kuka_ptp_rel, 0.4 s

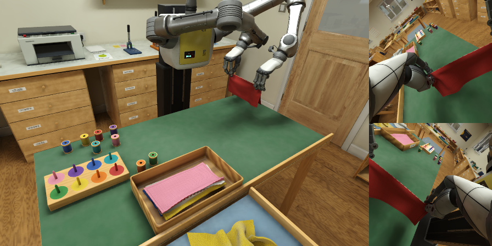R joints 114 0 -90 91 -62 103 16, 311 133 946, 0 -1 -100, 1 -100 1, 0, tips 17 40 133, 26 53 135, 3 48 133, -11 50 131. L joints 123 60 -147 116 6 26 75, 522 139 945, -1 0 -100, -1 100 0, 0, tips 20 -56 129, 24 -68 135, 5 -54 136, -11 -55 131. Torso joints 645. Base. Camera 1146 -727 1360, -70 46 -55, 53 84 4

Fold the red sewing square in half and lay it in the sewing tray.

R: PTP_REL {A1 0.07, A2 -0.38, A3 -0.04, A4 -0.59, A5 0.06, A6 0.19, A7 -0.22}
L: PTP_REL {A1 -0.15, A2 0.34, A3 -0.06, A4 -0.06, A5 -0.09, A6 0.20, A7 -0.24}
SET_base({forward 5.1, left -95.7, turn_left 0.10})
